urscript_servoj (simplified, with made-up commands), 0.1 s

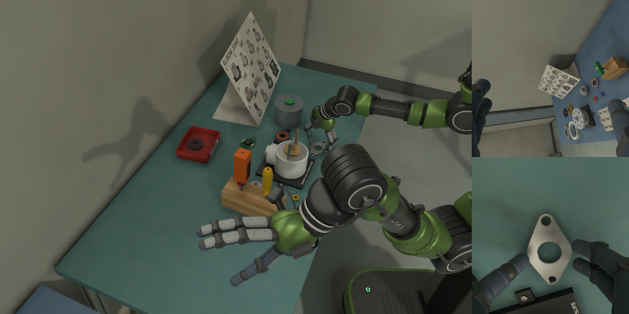R joints 25 -11 96 -12 -47 -161, 406 -388 848, -2 2 -100, -78 63 2, 48, tips 0 -33 145, 12 32 147, -12 32 146. L joints 15 30 110 0 -109 0, 717 391 1312, 92 25 -32, -31 -8 -95, 126, tips 0 75 145, 12 -74 147, -12 -74 147. Torso joints 777. Base. Camera 696 751 1888, 1 -72 -70, -100 -1 0
right: servoj([0.4342, -0.1970, 1.6713, -0.2053, -0.8238, -2.8089])
right: rq_move(158)
right: set_thumb([0.000, -0.033, 0.145])
right: set_index([0.012, 0.032, 0.147])
right: set_middle([-0.012, 0.032, 0.146])
left: servoj([0.2617, 0.5186, 1.9280, 0.0012, -1.8941, 0.0012])
left: rq_move(0)
left: set_thumb([0.000, 0.075, 0.145])
left: set_index([0.012, -0.074, 0.147])
left: set_middle([-0.012, -0.074, 0.147])
set_torso([0.777])
set_base([0.000, 0.000, 0.0000])

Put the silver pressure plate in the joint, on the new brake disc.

right: servoj([0.4326, -0.1963, 1.6544, -0.2099, -0.8059, -2.8021])
right: rq_move(156)
right: set_middle([-0.012, 0.033, 0.146])
